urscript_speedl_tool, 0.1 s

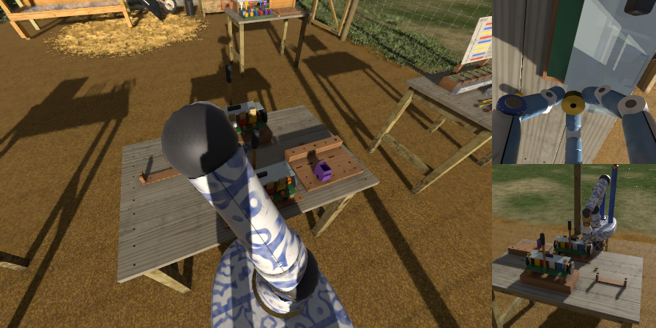R -78 625 438, -1 100 0, 10 0 -99, 22, tips 0 -20 147, 16 9 147, -17 9 147. Base. Camera 784, 0 77 64, 100 0 0

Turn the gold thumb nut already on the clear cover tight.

speedl(in_tool([0.000, 0.000, 0.000, 0.02, -0.02, 0.00]), a=5)
rq_move(211)
set_thumb([0.000, -0.010, -0.003])
set_index([0.000, 0.000, 0.000])
set_middle([0.000, 0.000, 0.000])
set_base([0.000, 0.000, 0.00])
